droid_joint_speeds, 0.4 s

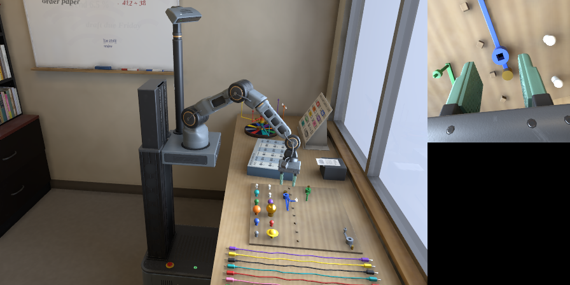R joints 25 50 82 -25 46 92, 538 -281 92, -6 -31 -95, -99 16 1, 44. Torso joints 573. Base. Camera 359 -1688 896, -11 91 -40, 99 12 1

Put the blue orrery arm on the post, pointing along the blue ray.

[0.01, 0.13, -0.04, -0.04, -0.08, 0.05, 0.53, 0.000, 0.000, 0.000, 0.000]
